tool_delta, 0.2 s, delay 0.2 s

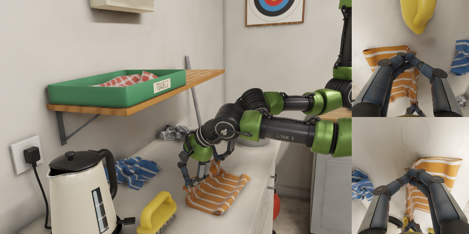R 130 407 940, -22 97 11, 86 25 -44, 0, tips 0 -8 145, 12 3 146, -12 3 146. L 21 405 758, -22 97 12, -73 -24 64, 0, tips 0 7 144, 12 0 144, -12 -1 145. Base. Camera 482, -1 26 96, 100 5 0

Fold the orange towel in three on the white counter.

R500506496503500500501t500527483i500478488m500480488 L500494496497501500500t500474483i500517490m500518490 B500500500
